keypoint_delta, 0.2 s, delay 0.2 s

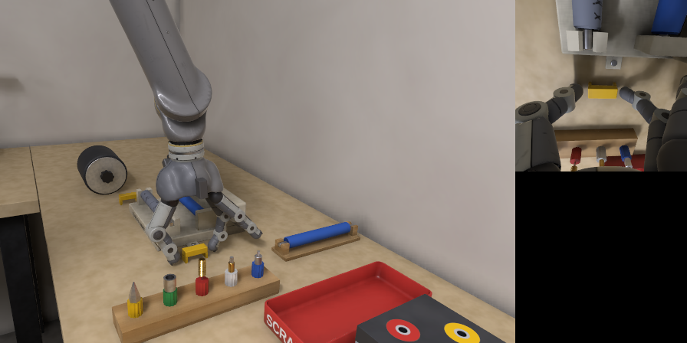R -103 347 628, 6 100 3, 84 -7 53, 56, tips 0 -40 175, 30 117 163, 0 39 178, -30 119 162. Base. Camera 1175, 1 30 96, 100 -5 0

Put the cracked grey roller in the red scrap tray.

R500455500496500498504499503t500499500i500507494m500500500r500506496 B500500500
